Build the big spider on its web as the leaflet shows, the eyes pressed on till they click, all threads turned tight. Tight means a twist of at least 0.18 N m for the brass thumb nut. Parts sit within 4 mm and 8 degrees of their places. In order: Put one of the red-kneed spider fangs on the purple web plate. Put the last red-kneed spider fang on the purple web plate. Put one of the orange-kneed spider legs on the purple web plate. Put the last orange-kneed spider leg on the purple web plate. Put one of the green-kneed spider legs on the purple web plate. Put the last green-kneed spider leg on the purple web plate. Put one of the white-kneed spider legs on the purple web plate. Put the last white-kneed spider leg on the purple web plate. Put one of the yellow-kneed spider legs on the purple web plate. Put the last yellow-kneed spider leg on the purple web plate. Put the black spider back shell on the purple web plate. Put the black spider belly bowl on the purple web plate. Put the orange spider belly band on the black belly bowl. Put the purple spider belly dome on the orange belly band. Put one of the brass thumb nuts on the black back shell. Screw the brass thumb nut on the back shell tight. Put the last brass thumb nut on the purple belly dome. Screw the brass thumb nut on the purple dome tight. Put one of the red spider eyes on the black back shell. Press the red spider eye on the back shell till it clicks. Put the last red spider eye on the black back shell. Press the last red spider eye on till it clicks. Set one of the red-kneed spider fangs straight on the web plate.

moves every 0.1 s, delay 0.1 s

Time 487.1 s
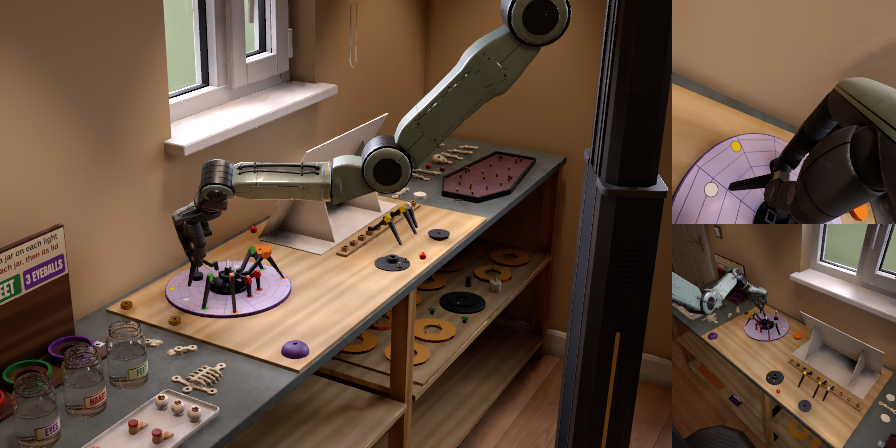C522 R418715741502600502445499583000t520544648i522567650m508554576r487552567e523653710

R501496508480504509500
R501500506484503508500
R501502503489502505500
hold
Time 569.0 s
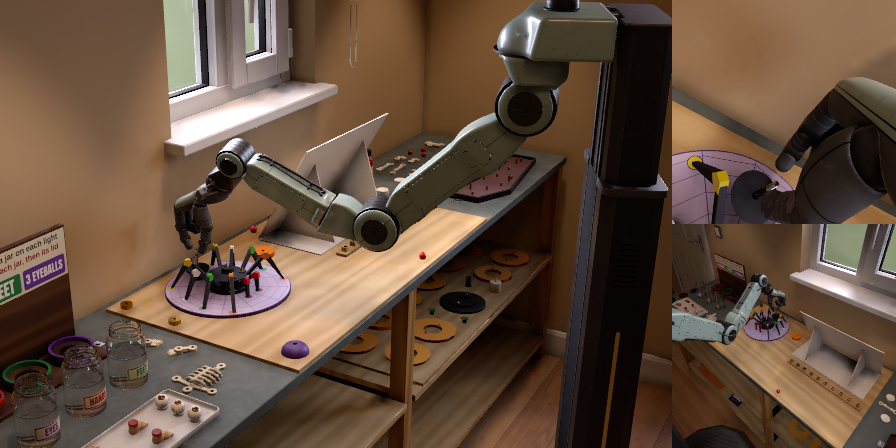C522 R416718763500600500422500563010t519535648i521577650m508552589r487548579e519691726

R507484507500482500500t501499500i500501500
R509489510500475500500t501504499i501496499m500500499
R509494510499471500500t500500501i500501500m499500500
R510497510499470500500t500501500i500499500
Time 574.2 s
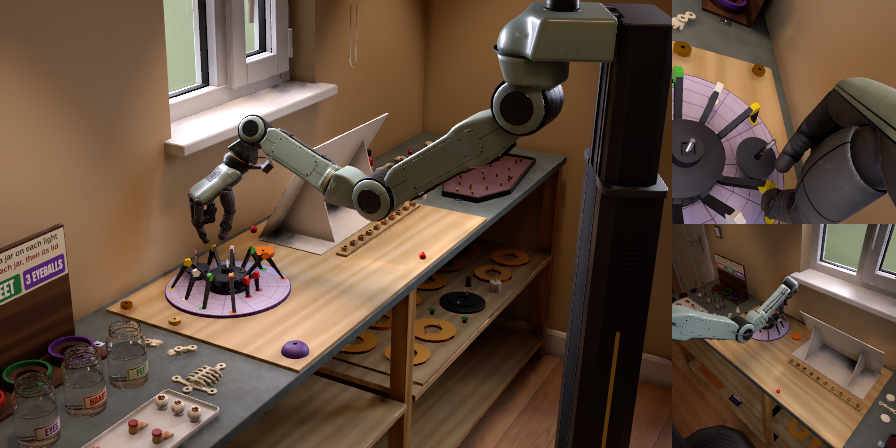C522 R426715773502600494407500463009t519536649i521576651m508552586r487549579e522683749

R518498505484520496500
R516503505485519496500m500500503
R512506504488515497500
R508507502491510499500
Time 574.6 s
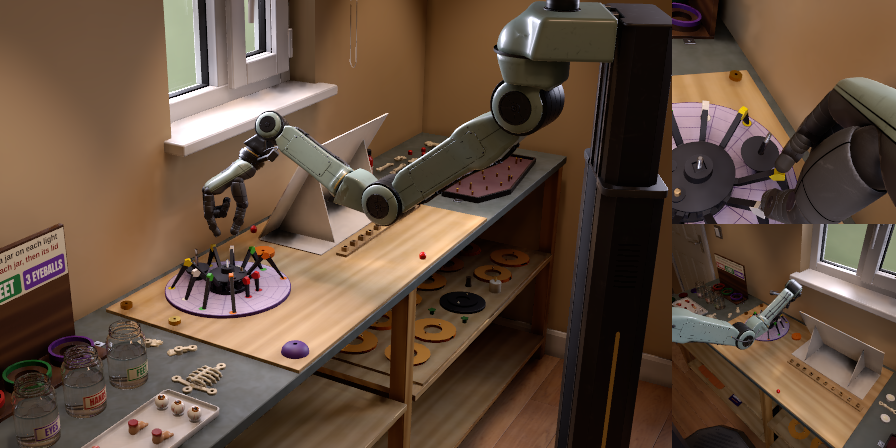C522 R434714774502595470400500493009t519536649i521576651m508552589r487549579e528689750

R504506501495506500500
R502504500
hold
hold
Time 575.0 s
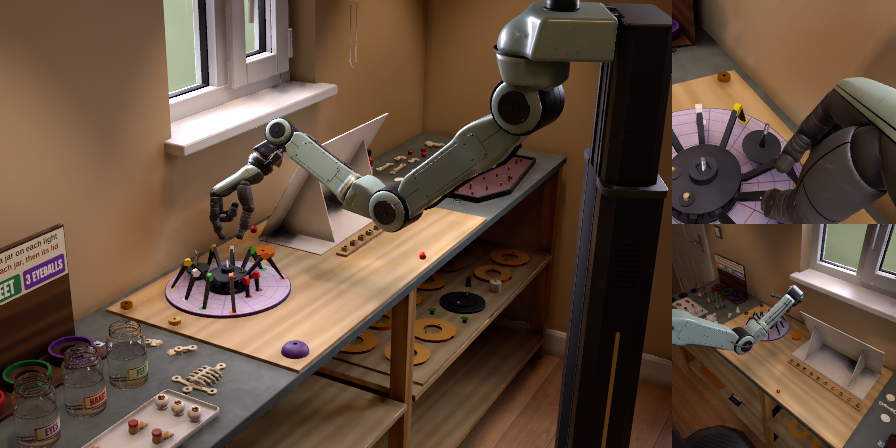C522 R435716774500594465400500498009t519536649i521576650m508552590r487549579e530691750

R500506500
R500512500
R500516500
R500516500
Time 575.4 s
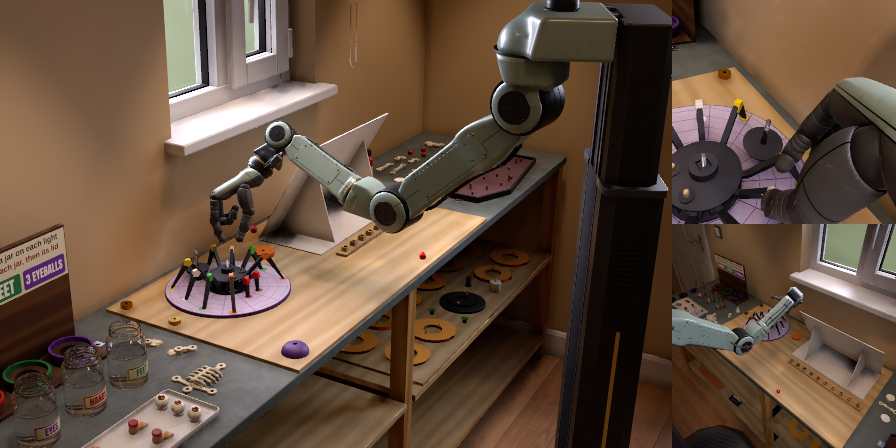C522 R435720774501594465400500498009t519536649i521576650m508552590r487549579e531692750

R501514500
R501510500t500501500i500497500
R500505500t500505500i501494500
R499502500i501493500
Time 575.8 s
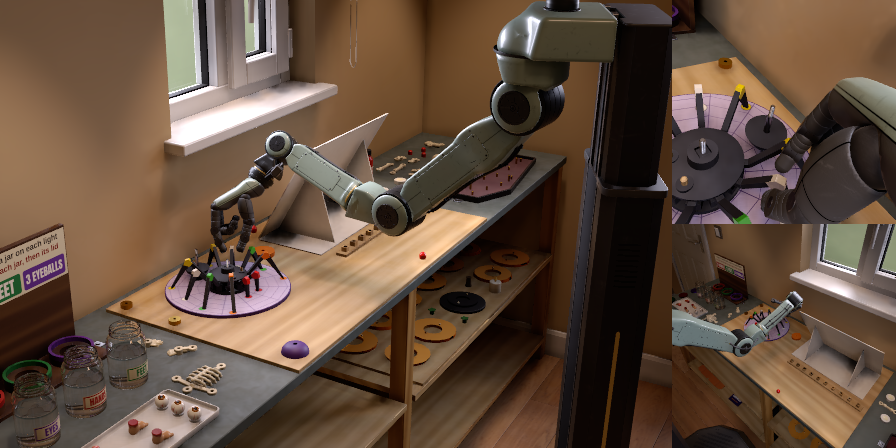C522 R435725774501594465400500498008t519537649i521575651m508552590r487549579e532693749

Rt500504500i501493500
R500500499t500504500i501494500
Rt500504500i501493500
Rt500504500
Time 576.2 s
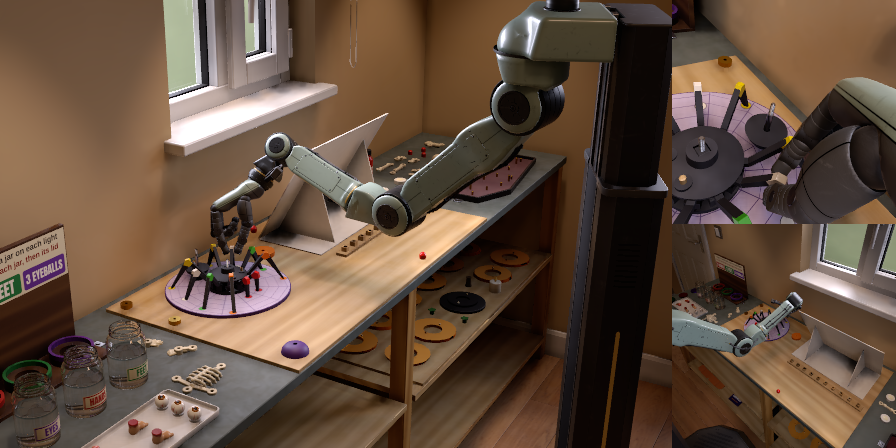C522 R435725774500594465400500498000t519542649i522567651m508552590r487549579e532693749

Rt500502499i500495498m500500499
R501500500500501500500t501506498i501492497m500500497r500500498
R502500500500503500500t501511496i502489495m500499496r500500496
R503500500500506500500i502490496m500500496
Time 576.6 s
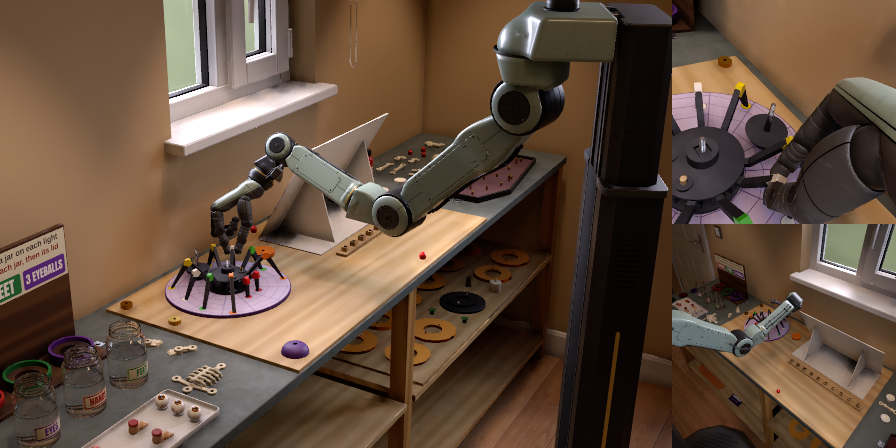C522 R435725774500594465400500500000t520542649i522565650m508552587r487549577e533694748

R504500500500508500500t501511497i502489497m500500496r500500497
R504500500500507500500i502489497m500500496r500500497
R502500500500504500500m500500496r500500497
Rm500500496r500501497
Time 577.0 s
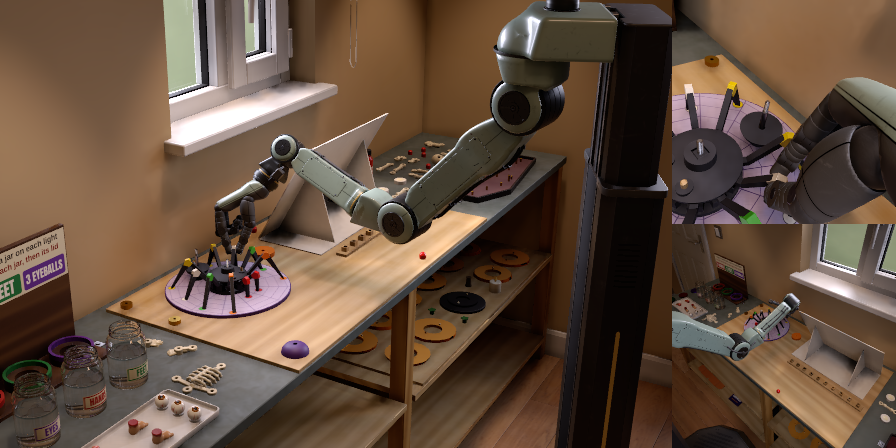C522 R437725774496594466400500510000t520543649i523565651m508552582r487549573e536697746

Rm500500496r500501497
hold
Rt501508498i501492497m500500498r500500498
Rt500503499i500497499m500500501r500500501
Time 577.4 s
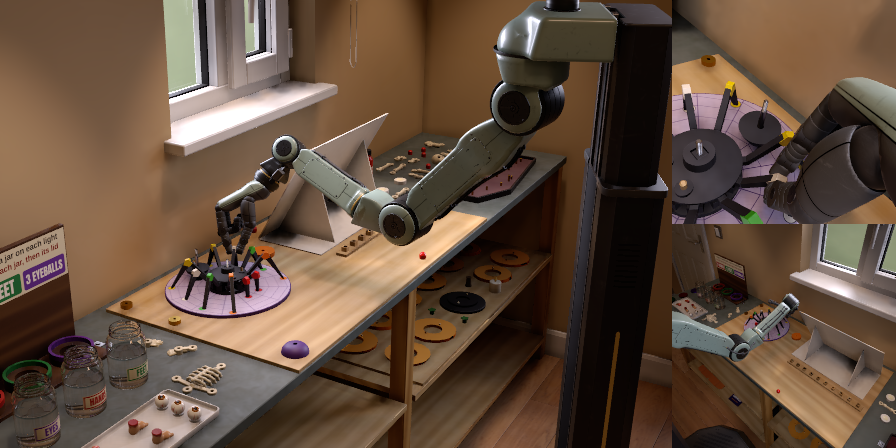C522 R437725774496594466400500510000t520543649i523565651m508552578r487550570e536697746

R500501500t500499500i500501500m500500502
hold
R500500500t500499500i500501500
R500499500t500499500i500501500
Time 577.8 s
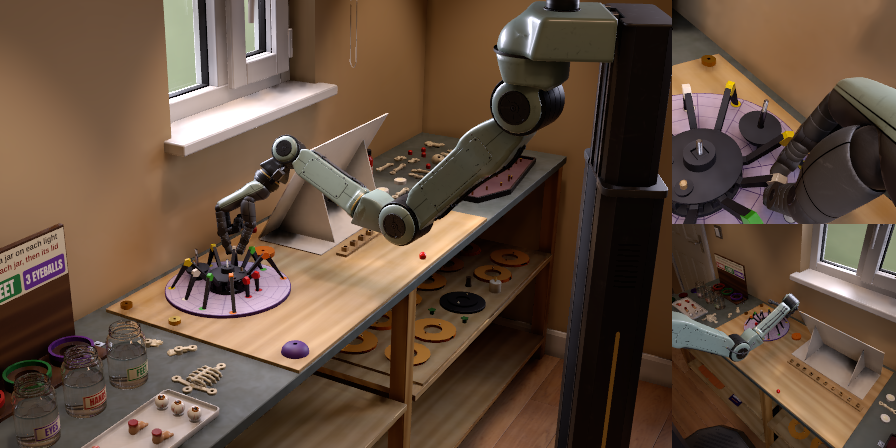C522 R437725774496594466400500510000t519541649i522567651m508552580r487550572e536697746

R500498500t500497500i500503500
R500497500t500494500i499508500m500500503r500499503
R500494500t500494500i498509500m500500506r500499505
R500488500t500497500m500500503r500499506
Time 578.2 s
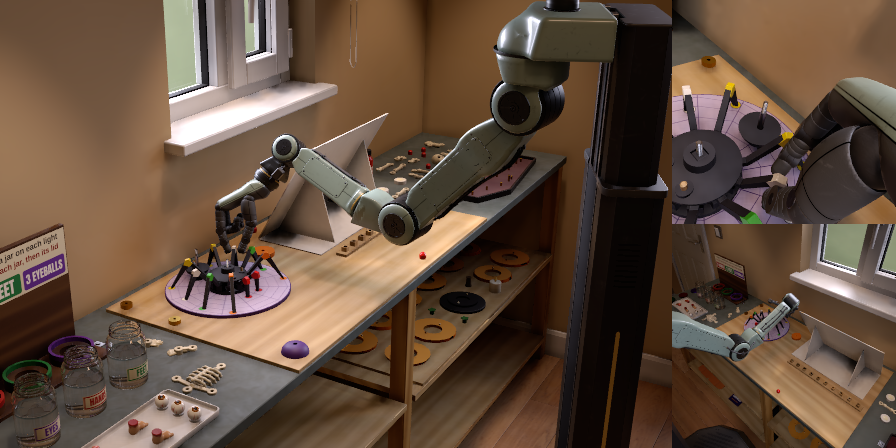C522 R437724774496594466400500510008t519536649i522573651m508552583r487549574e535697746

R501482499501501499500m500500503r500500505
R505477498504506499500t500502500i500501499m500500503r500500503
R509476495507511499500m500499504
R514482492512517497500t500501500m500500503
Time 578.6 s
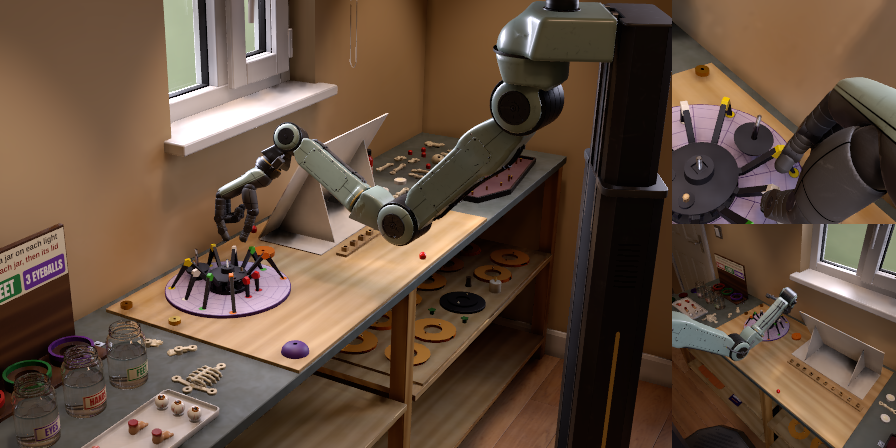C522 R439715773494596472402500519009t519536649i521576650m508552587r487549579e536698744

R517489491515521495500m500501502
R516496492515522494500
R513502493513520494500
R509506495509515495500
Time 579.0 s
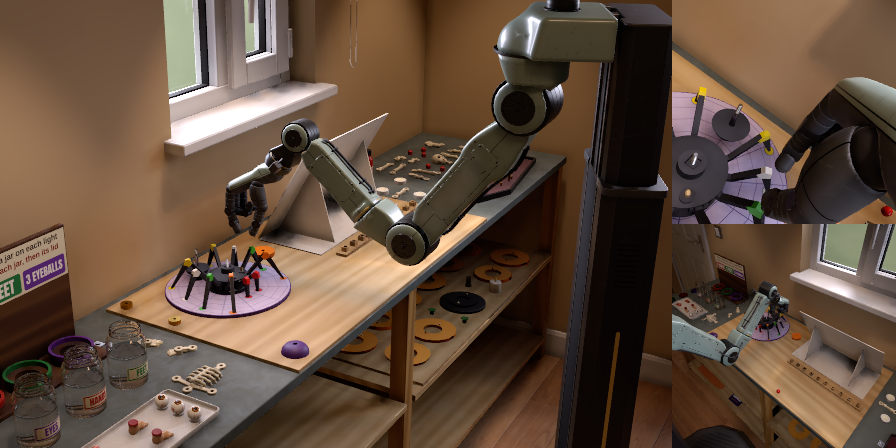C522 R445712771496600494413500549009t519536649i521576650m508553589r487549579e539705732

R506508496506509496500
R503506498503504497500
hold
hold
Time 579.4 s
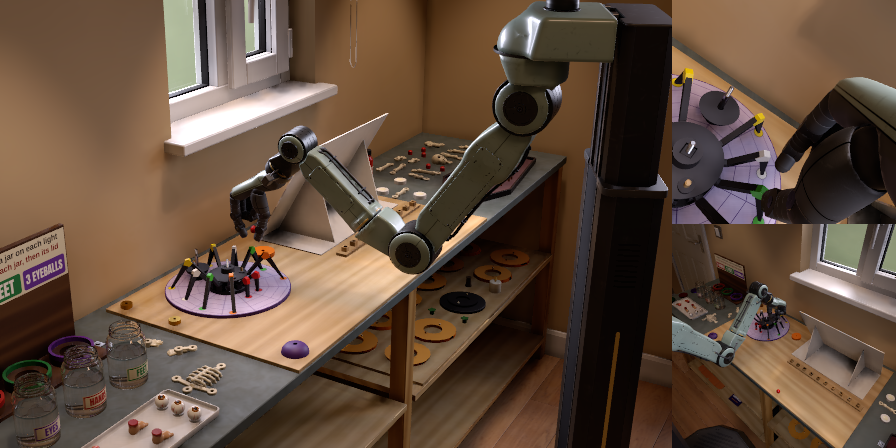C522 R447715770500600499417500556009t519536649i521576650m508553589r487549579e539706728

R500507500
R500513499501501500500
R500516499
R500516500500500500500
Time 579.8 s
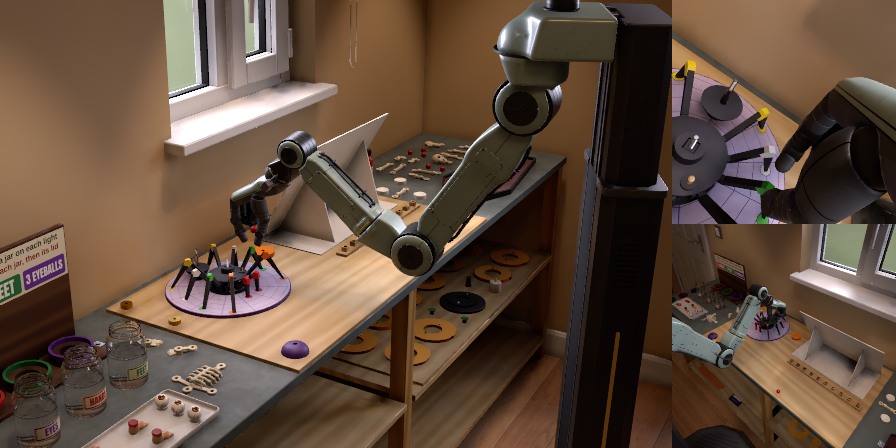C522 R447719770500600500418500557009t519536649i521576650m508553589r487549579e541707727

R500514501
R500510501t500502500
R500505500t500506500i500496500
R500502499
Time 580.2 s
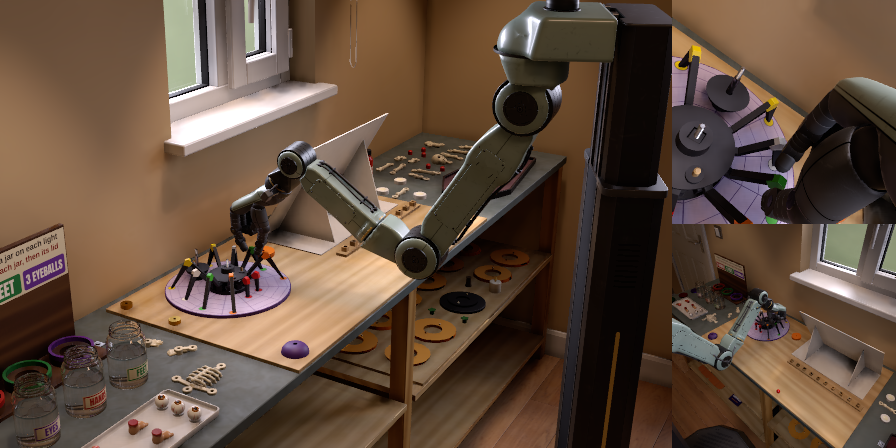C522 R447724770500600500418500557007t519538649i521576650m508553589r487549579e543709727

Rt500505500i500496500
Rt500505500i500496500
Rt500505500i500496500
Rt500505500i501496500
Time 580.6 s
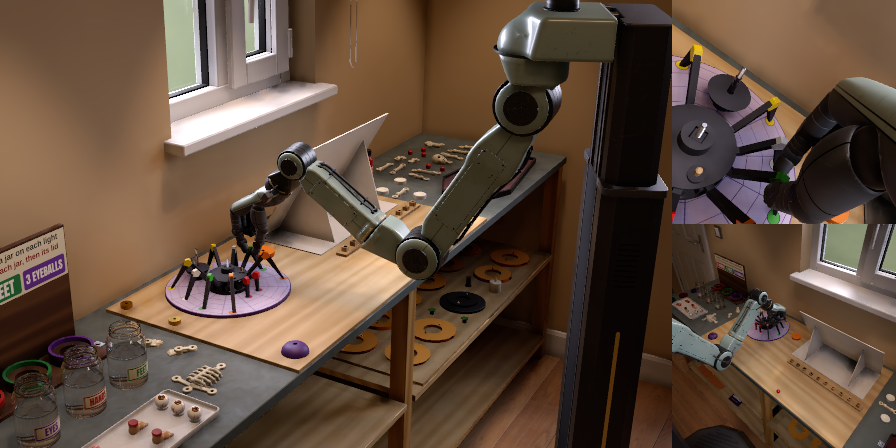C522 R447724770500600500418500557000t519545649i521570650m508553589r487549579e543709727

Rt500500499i501495500
Rt500503498i500497499
R501501500500502500500t501508497i501494497m500500498r500500498
R501501500500503500500t501513496i501492496m500499496r500500496
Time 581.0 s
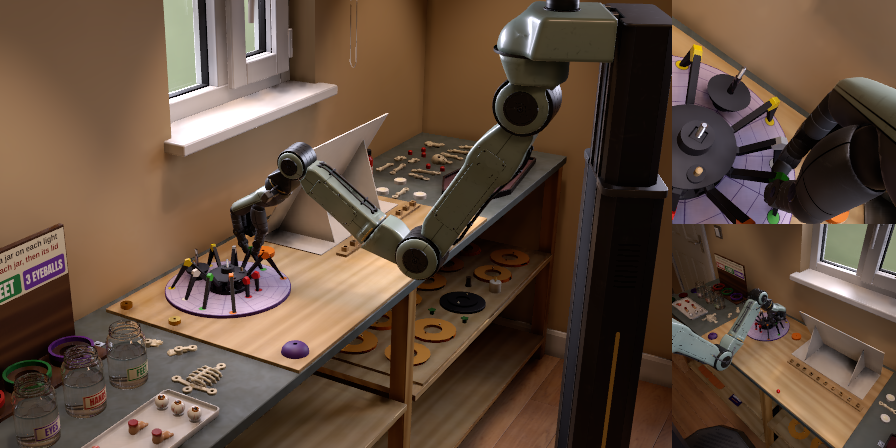C522 R447724770500600500419500558000t520546648i522569650m508553588r487549578e543709726

R501500499500503500500t501511497
R502500499500503500500m500500496r500500497
R501500499500502500500m500500496r500500497
Rm500500496r500500497
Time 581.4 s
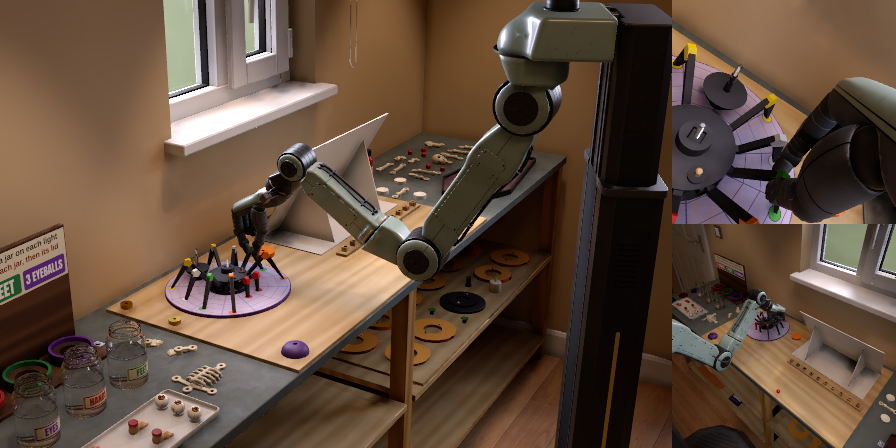C522 R448724770500600500421500561000t520547648i522569649m508553584r487549574e544709726

R500500500m500500496r500501497
Rm500500496r500501497
hold
R499500501500496500500m500500497r500501497
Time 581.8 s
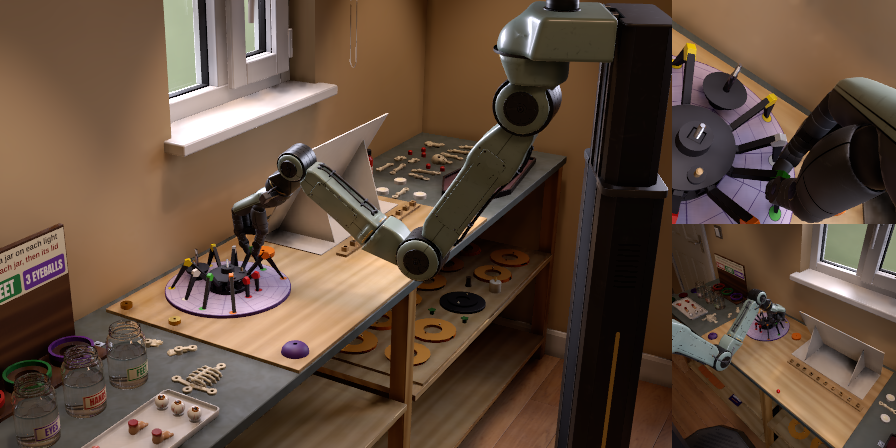C522 R448724770500600500421500561000t520547648i522569649m508552579r487550570e544709726

R497500502500492500500t501507498i501493498
R498500502500494500500t500502499i500498499m500500501r500500501
Rt500499500i500501500
hold
